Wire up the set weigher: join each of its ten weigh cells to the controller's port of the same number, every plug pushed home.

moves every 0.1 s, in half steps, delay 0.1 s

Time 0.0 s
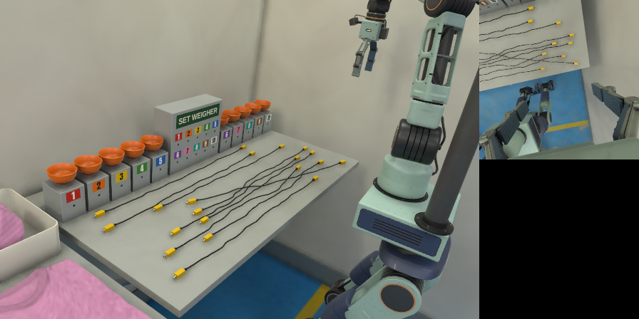C525 R617570605500600500554500584138e632503519

hold
B502503497
B507509491
B512514485
B513515484
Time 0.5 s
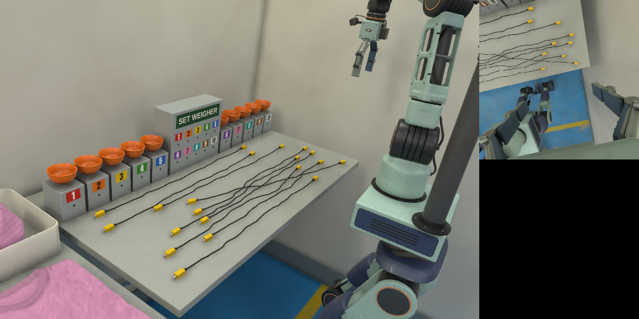C525 R617570605500600500556500583138e631503518

B509510490
hold
hold
hold
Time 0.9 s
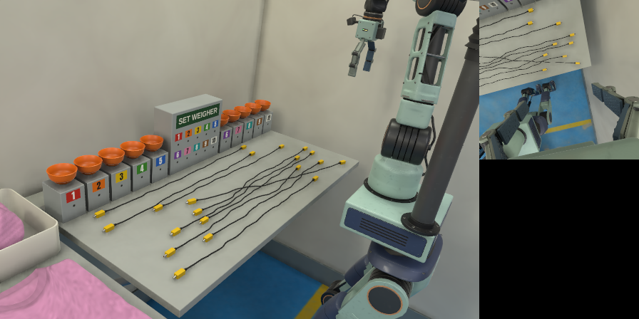C525 R614570604500600500558500582138e626503517

hold
hold
R498500500500500500460
R485502508500500500460
R469506514500500500460
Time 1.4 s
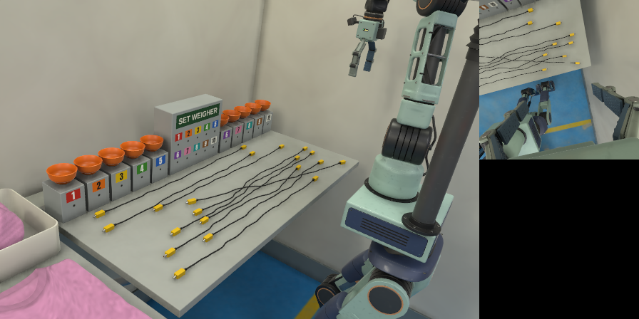C525 R614570604500600500558500582137e626503517

R450516523500500500460
R438526530502502500460
R428538535507510502460
R423552536512518505460
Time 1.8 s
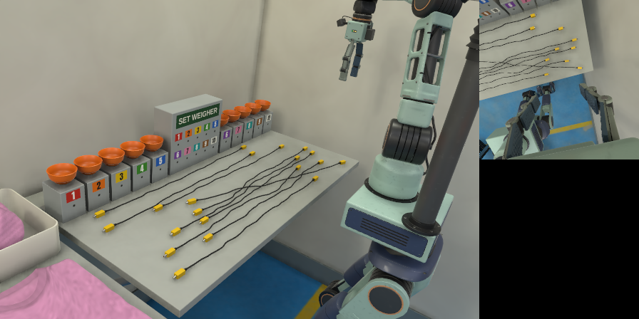C525 R605573609500600501558499581088e626504523

R420560535516524506460
R422560533520528505470
R429560529522530507500
R433558528522530507500
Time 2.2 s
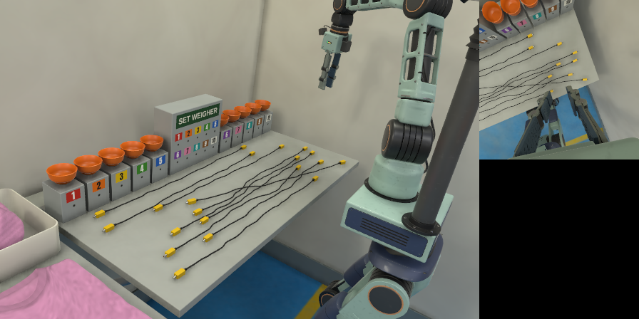C525 R588585616498599511571493570030e622506528

R437558527521532509500
R439556526521532509500
R442556525522532507500e477508516
R444556523522530507500
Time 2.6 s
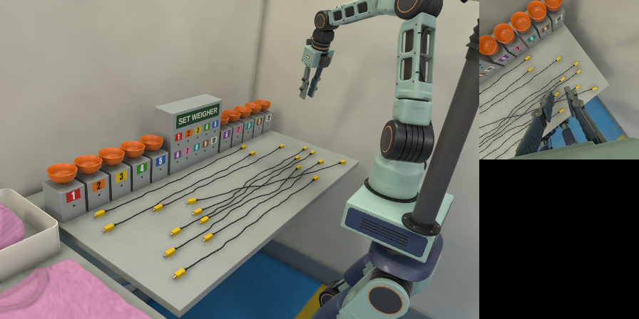C525 R572599623498596529587488548029e616508531

R442556523522530507500
R444554523520530507500
R442556523520532507500
R444558523522532507500
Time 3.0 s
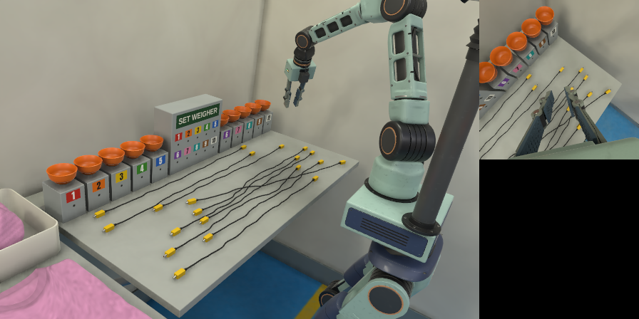C525 R561610627501591541595487528029e609510535

R442558523522530507500
R442560523522530507500
R442562525522530507500
R439564528522530507500
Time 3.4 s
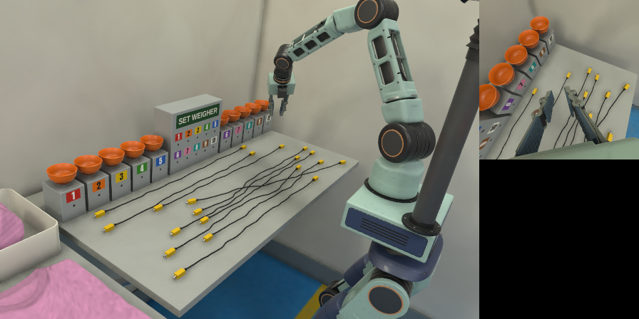C525 R548623632508584554599489503029e593517540

R435568529520530507500e408574526
R433574530520530505500e408586526
R436578531520528505500e408598521
R438576530518524506500e418604517
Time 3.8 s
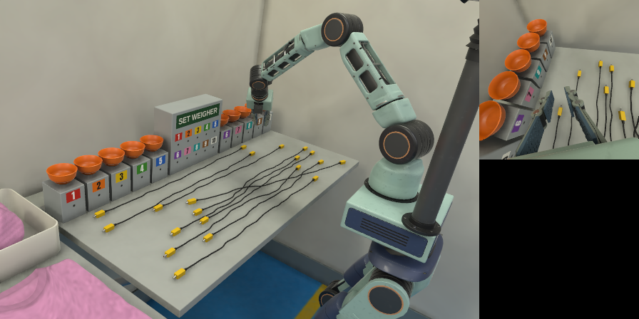C525 R534637638517576562598495479029e573533545

R449570526513516503500e440594515
R458566521507508502500
R475556515
R488542509
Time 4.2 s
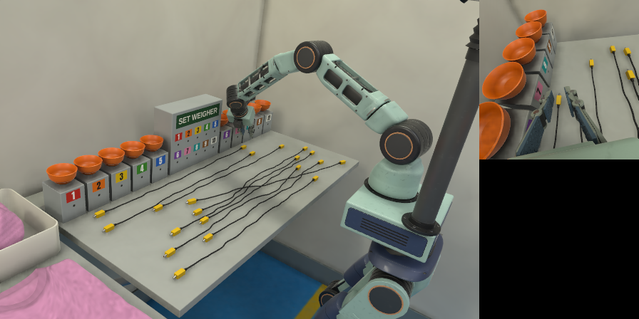C525 R522653643524571566594499466029e559553549

R497522505
hold
hold
R500498500
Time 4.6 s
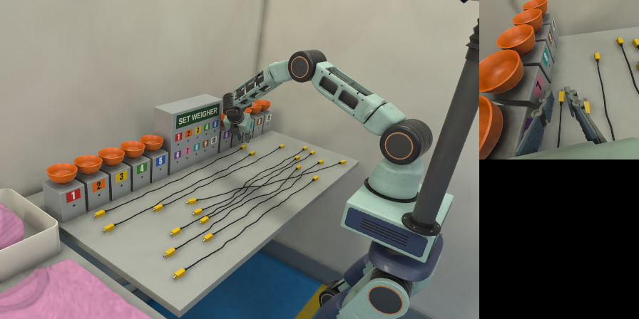C525 R521659645524571566594500466029e557559550

R500502500
R501518506500506500500
R505536511500512500500
R504538509500510500500
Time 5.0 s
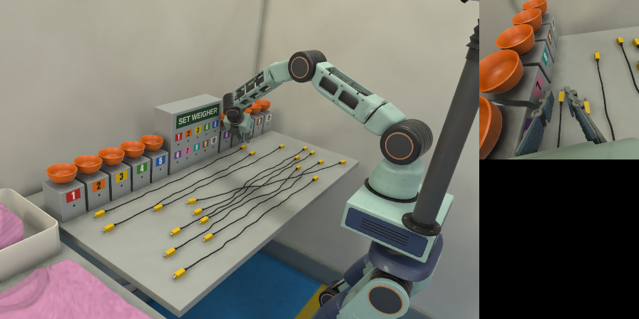C525 R521660645525571566594500465029e556560550

R503526503
R500516502502502500500
R500514502
hold
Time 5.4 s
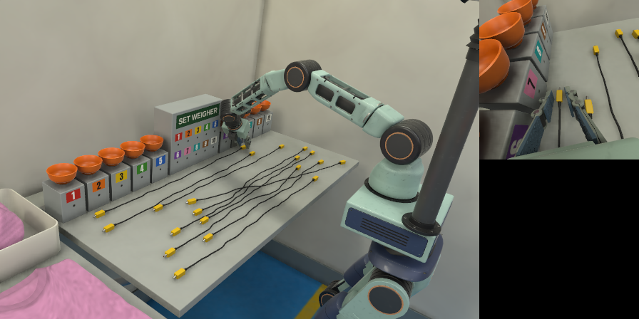C525 R522666646528571565592500460029e555567552

hold
hold
R500500498500500500471
hold
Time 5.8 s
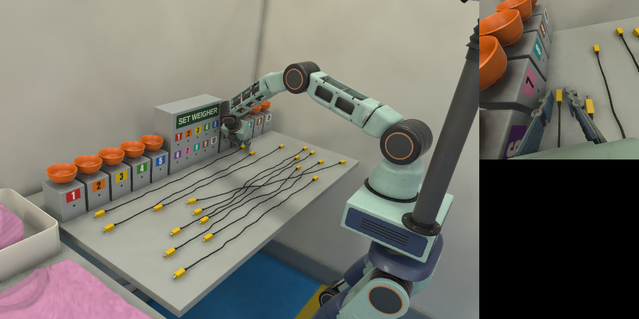C525 R522667647528570565592500460029e555568552

R500500500
hold
hold
hold
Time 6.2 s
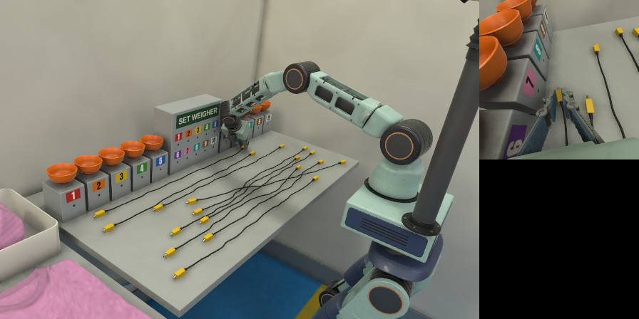C525 R522667646528570565592500460013e555568552

hold
hold
R503488503
R511474510500498500500
R521458517500492498500
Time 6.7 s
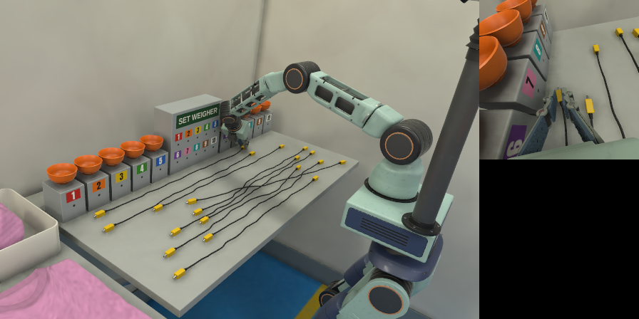C525 R522666647528570565592500460013e555567552

R529454526499482496500
R535458532501474496500
R540468535502468493500e536444505
R542478535502466491500
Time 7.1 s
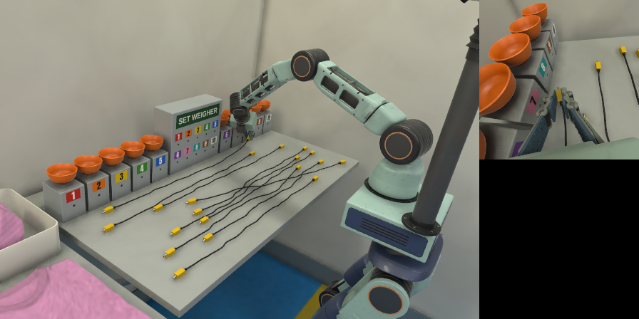C525 R528657652521570569596498472013e560556552

R540486533500466494500
R540492533502466493500
R537496532502466493500
R537498532502466491500
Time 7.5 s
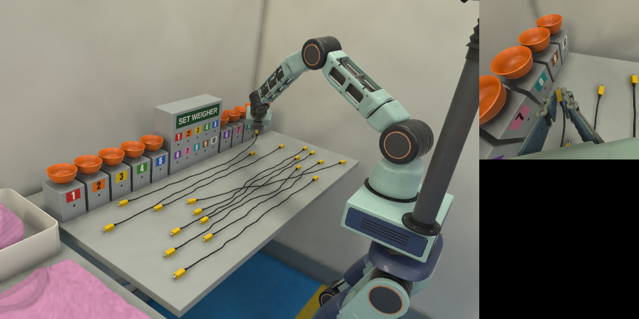C525 R536654659507567573600493498013e566548553

R539500529500466492500e529488515
R538504527500466494500e564486541
R539504529500466494500e595488558
R533504533500464494500e613494562
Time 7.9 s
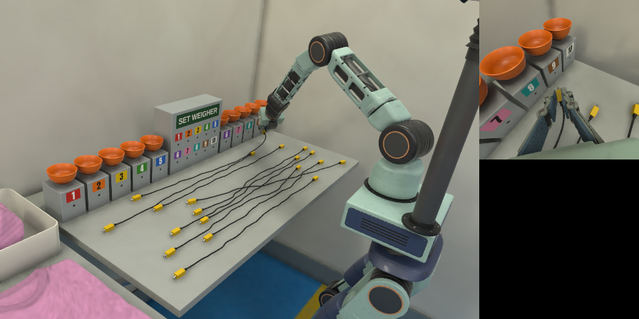C525 R546654667490567574596486526013e579545560

R532502535502462493500e616504559
R532502537502462493500e622514555
R535502539502462493500
R535502541503464495500
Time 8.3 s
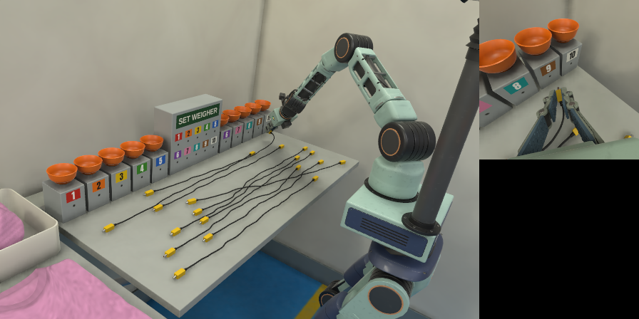C525 R553655674475568569585480550013e602547571

R536502544503462495500
R535504549504464493500
R537506555504464493500
R523510558503470495500e531566523
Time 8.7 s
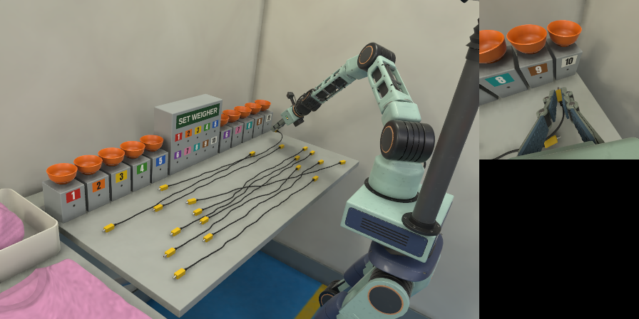C525 R560656682463568563570476568013e618555577

R509510560501478498500e489566521
R489508546501488498500e465552515
R481506530e461534510
R485504514502500500500e472516503
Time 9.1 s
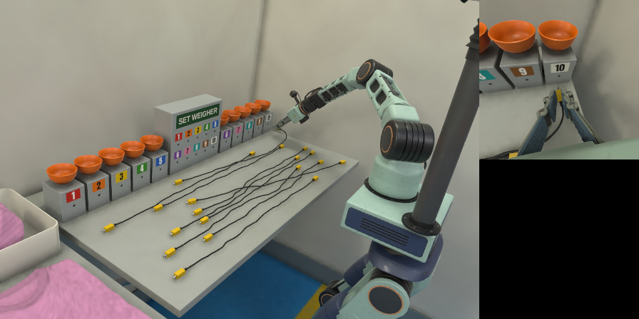C525 R563658694454569556556473579013e619568581

R493500506
hold
hold
R497496511
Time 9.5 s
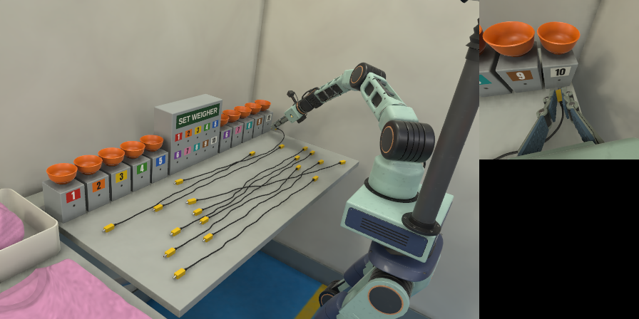C525 R561658696454569557556473578013e615570582

R491494521500502502500e474518503
R488496518e469516502
R486498512
R488498511
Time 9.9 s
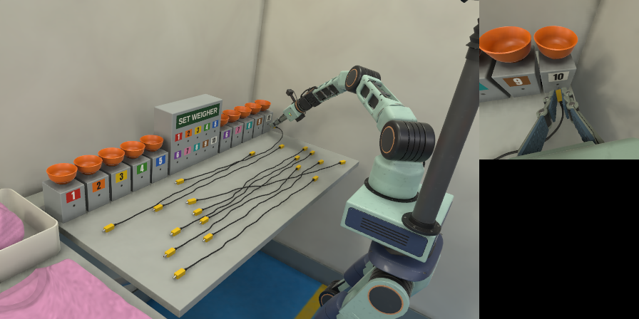C525 R559657699454568557557473578013e610574582

R485500512
R475500515e468526498
R467500515502500501500e464528497
R467500515
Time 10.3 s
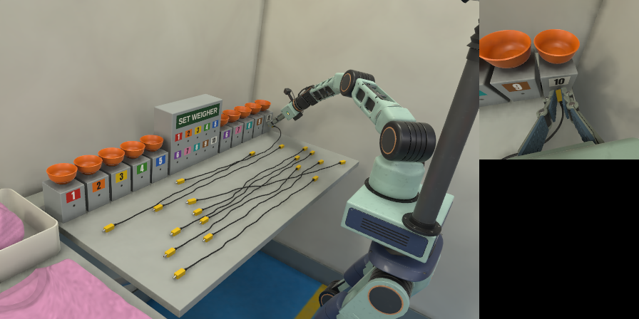C525 R557657701454569556556474578013e606577582

hold
R487500507503500503500
R499500502
R500500502
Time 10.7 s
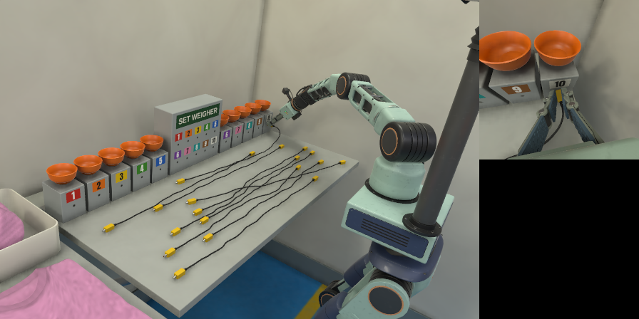C525 R556657701455569557556473578013e604578582

hold
hold
R497500503500500500515
hold
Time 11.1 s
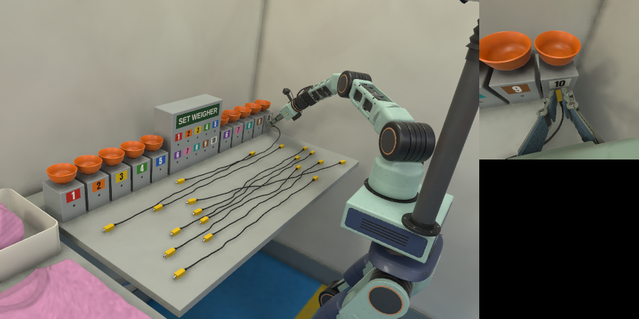C525 R556657701454568557557473578013e605577582

R498500500
hold
hold
hold
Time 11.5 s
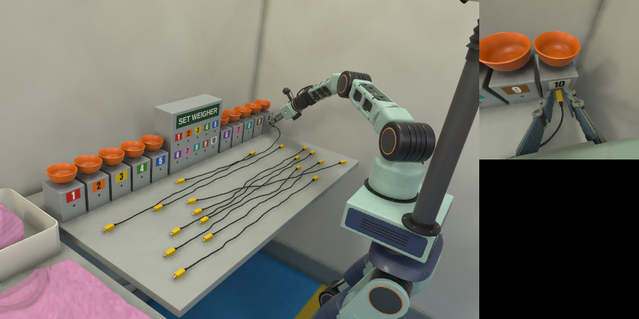C525 R556657701454568557557473578027e605577582

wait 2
R502488491
R501474479
R493464458
R480468437
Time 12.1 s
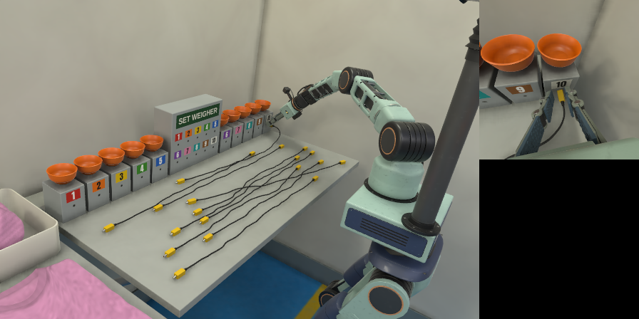C525 R556655699454568557557473578028e606572581

R466476418498494500500
R456482408496488501500e525430477
R449488406496484499500e524446479
R445492405494478500500e516460483
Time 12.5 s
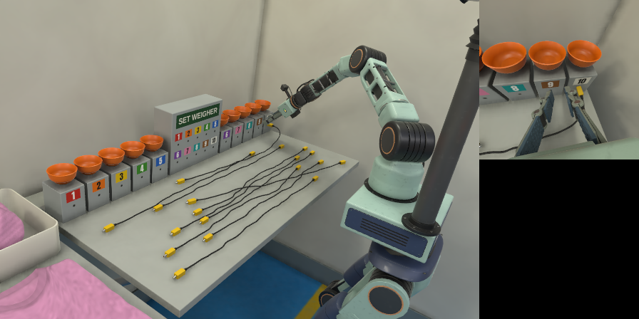C525 R549649683452568555554473580028e611554576

R443496405492474500500e509468485
R441498406492472500500e503474487
R441500408492472500500e499480488
R440500404492470500500
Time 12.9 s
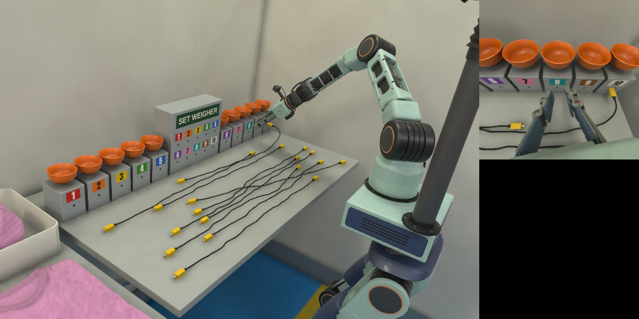C525 R537647662444570543539476589028e613546573

R439498406490468501500
R437500407490466501500
R440502410492466500500e483498496
R439504406492466500500
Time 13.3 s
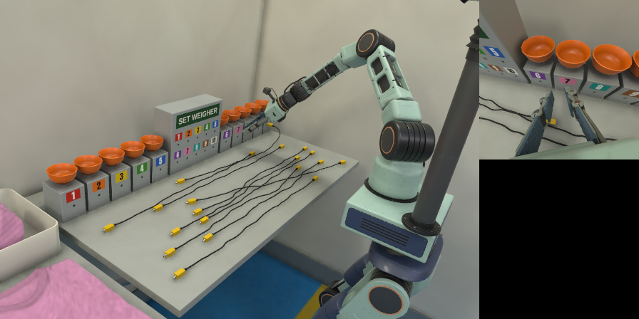C525 R524647642436573525517482597028e610543570

R439504408490466501500
R437504409490466501500e455502493
R437504409492466500500
R435504409492468502500
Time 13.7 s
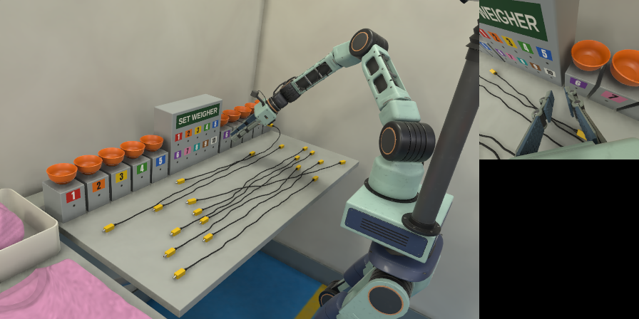C525 R510648622432573503492488599028e604543569

R437506409492468500500
R438506411492470500500
R435506409492470500500
R437510409492472500500
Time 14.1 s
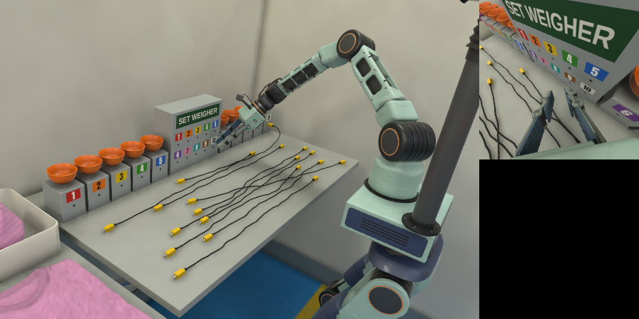C525 R496649602434573483469494595028e593544567

R438510411494474501500
R438510411494476501500
R440512410494480500500e438516477
R441516414496484501500
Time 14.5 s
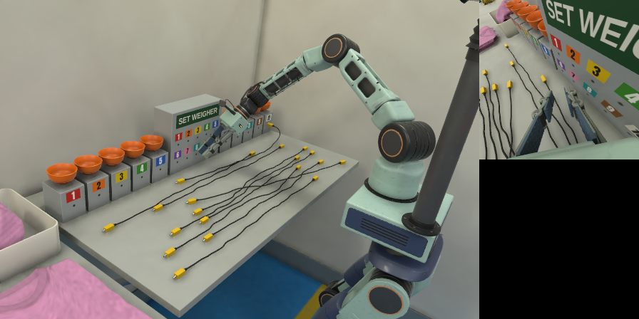C525 R483652582439571467451498587028e582549564

R446522419498490500500
R459524436
R472526454
R483528473
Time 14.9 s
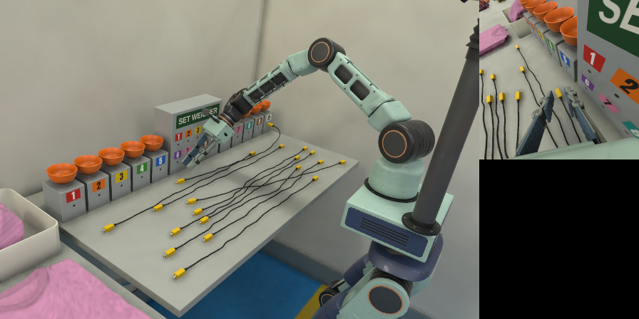C525 R471656565442571460444500583028e571551559

R493520489
hold
hold
hold
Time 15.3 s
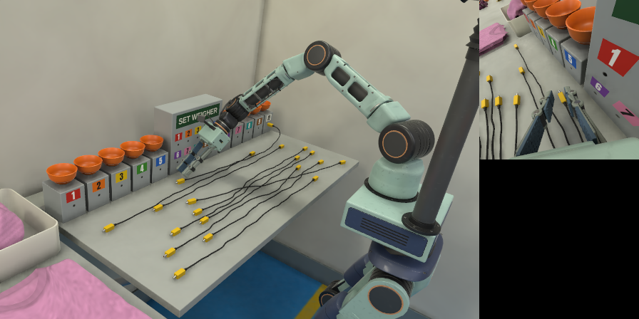C525 R469660561441571460444500583028e569554559

R498516500
R496530501
R496532501e499526511
R497522503
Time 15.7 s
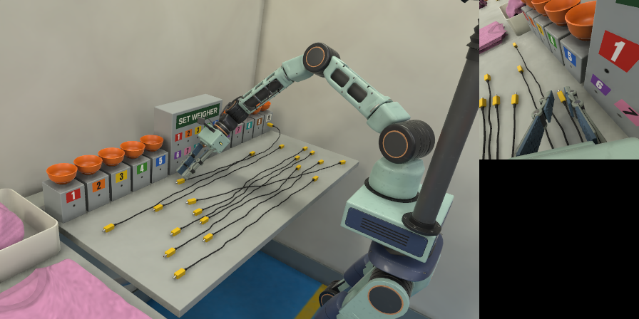C525 R469663562442571460444500583028e568556559

R499514502
R500510500
R500506498
R500502500
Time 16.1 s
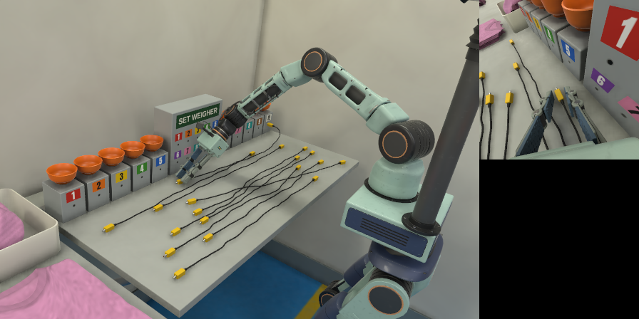C525 R468667562441571460444500583028e568559561

hold
R500500500500500500472
hold
hold
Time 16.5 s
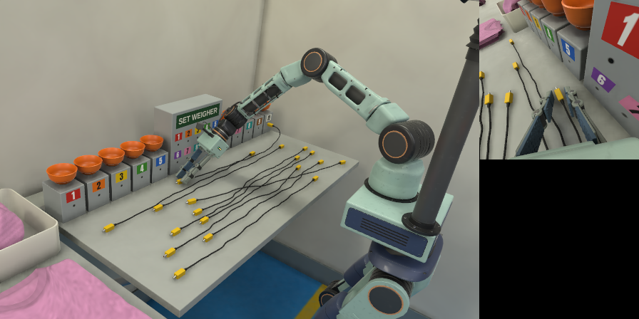C525 R468667562441571460444500583027e568560561

hold
hold
hold
hold
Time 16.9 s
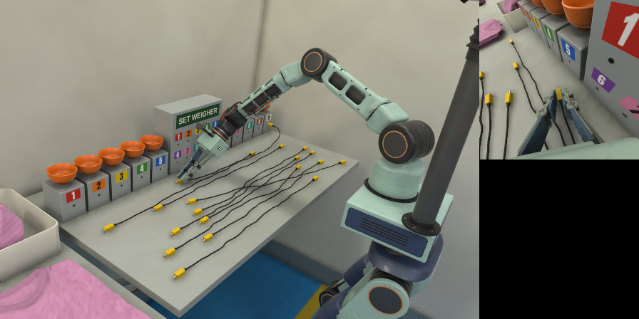C525 R468667562441571460444500583013e568560561

hold
R503486505
R509472512500502500500
R516460523500508500500
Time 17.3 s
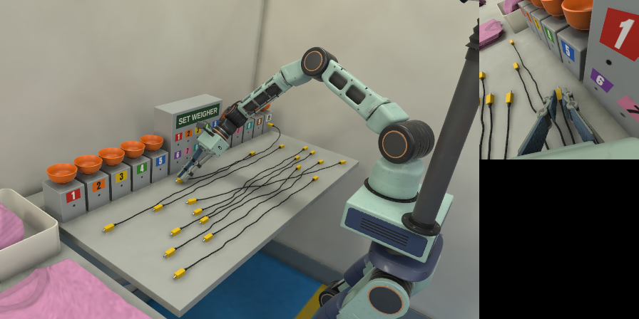C525 R468665563441571461444500583013e568559561

R524458531500514500500
R533460539500524500500
R540468543500532500500e553452507
R540478541500534500500e554462511
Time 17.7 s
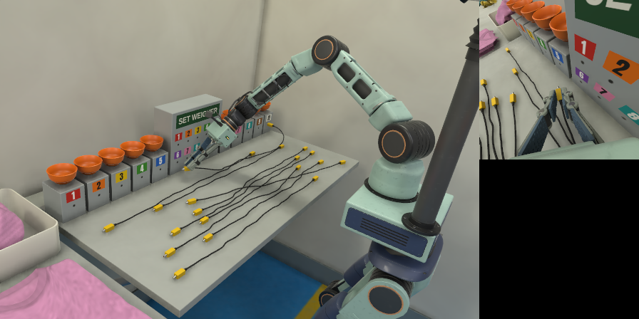C525 R476656571435571472460500592013e578547561

R540488543500534500500
R537494540500534498500
R537496538500536498500
R536498534500536500500
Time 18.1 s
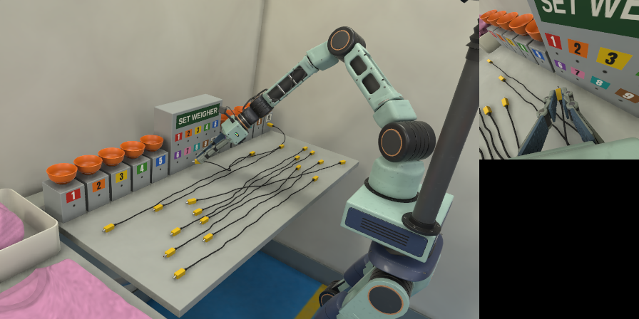C525 R483654579431571487482500598013e586542563

R536502534500534500500
R534506535500534500500
R533504533498534500500e614580568
R534500537500534500500e611594560
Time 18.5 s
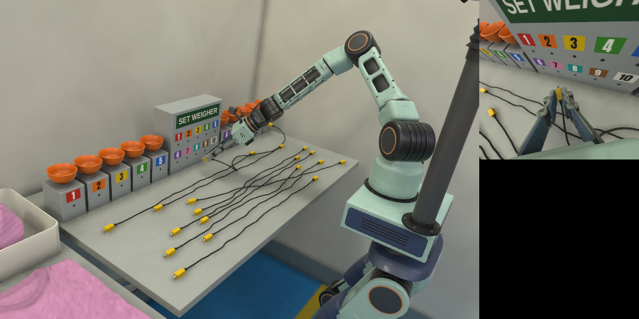C525 R491655586430572506509500600013e602545570

R533500541500534502500e580578539
R529502542500536502500e554560523
R530502546500536500500e537548515
R532504552500536500500e525538510
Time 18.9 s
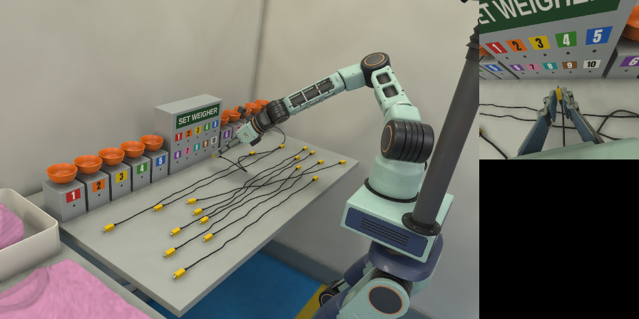C525 R498655595434571524535501594013e620562580

R529506557500534500500
R517506560502528500500
R503508559502520500500
R489506546500512500500
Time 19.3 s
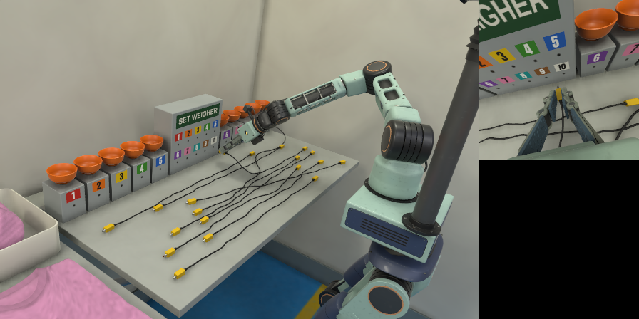C525 R503656607441571539555500583013e623568581

R483504529500504500500
R487502514
hold
hold
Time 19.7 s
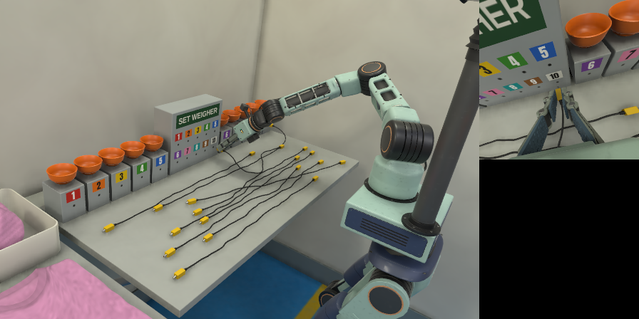C525 R501657613443571540558500582013e620569582

hold
hold
hold
hold
